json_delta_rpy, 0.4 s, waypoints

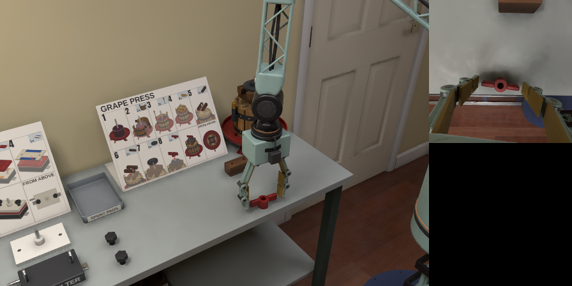R 394 468 796, -1 0 -100, -13 -99 0, 116. Base. Camera -413 1122 1680, 72 -43 -55, -52 -85 -2

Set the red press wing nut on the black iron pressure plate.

{"arm": {"position": {"x": -0.4, "y": 0.0, "z": 0.1}, "rotation": {"roll": 0.1, "pitch": -0.1, "yaw": 0.0}, "grip": 0.48}, "base": {"forward": 0.0, "left": 0.1, "turn_left": 0.0}}
